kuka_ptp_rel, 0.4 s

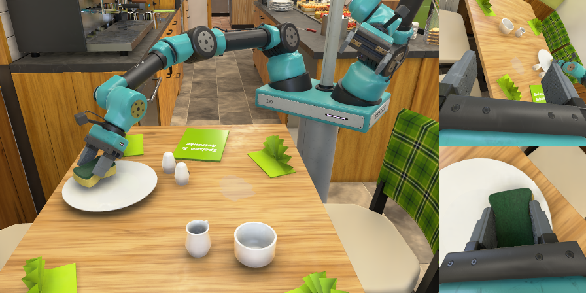R joints 6 77 31 153 -26 -2, 976 -217 834, 71 -3 -70, 8 -99 12, 46. L joints -14 4 147 32 -49 171, 463 269 1091, 95 8 -29, 20 -88 43, 94. Camera 1418 538 1305, -71 -54 -45, -61 80 -1

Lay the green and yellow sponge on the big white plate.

R: PTP_REL {A1 0.17, A2 0.79, A3 -0.69, A4 0.22, A5 0.08, A6 -0.31}
R: GRIP(76.2)
